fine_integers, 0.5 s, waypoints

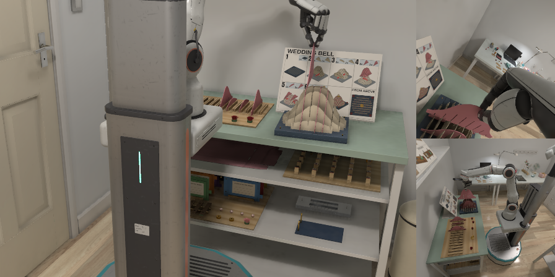R 545 -353 1103, 0 -8 -100, -9 -99 8, 0, tips 21 58 176, 23 76 178, 9 64 89, -14 61 80, -31 59 72. Base. Camera -1278 -541 1372, 89 29 -35, 32 -95 2
54541,-35279,110313,30551,-1414,26,0,2134,5802,17583,2347,7589,17772,907,6380,8949,-1418,6070,7986,-3078,5910,7232,0,0,0

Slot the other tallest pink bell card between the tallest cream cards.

53800,-37003,109413,30463,-1442,22,43,2236,6948,17206,2527,6484,17380,900,6318,8982,-1457,6044,7999,-3012,5891,7283,0,6,-4
